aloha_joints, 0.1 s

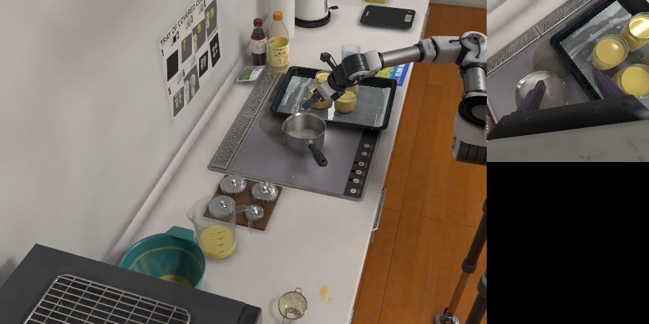R joints 88 100 -84 124 -112 71 64, 724 -220 129, 56 -24 -79, -38 -92 1, 90. Torso joints 605. Base. Camera 386 1210 1196, 29 -68 -67, -94 -35 -6
[1.534, 1.744, -1.461, 2.158, -1.952, 1.247, 1.122, 0.82, 0.605, 0.000, 0.000, 0.000]

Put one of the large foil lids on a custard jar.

[1.480, 1.737, -1.464, 2.184, -1.935, 1.196, 1.062, 0.82, 0.604, 0.000, 0.000, 0.000]
